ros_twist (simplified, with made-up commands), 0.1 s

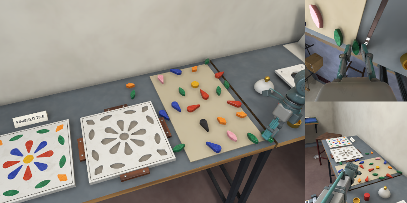R 455 426 23, 1 34 -94, 12 -94 -33, 29. Base. Camera 117 1047 780, 65 -30 -70, -46 -89 -4

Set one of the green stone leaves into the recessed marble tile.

twist: {linear: {x: 0.000, y: 0.000, z: 0.000}, angular: {x: 0.00, y: 0.00, z: 0.00}}
gripper: {position: 0.013}
cmd_vel: {linear: {x: 0.000, y: 0.000}, angular: {z: 0.00}}
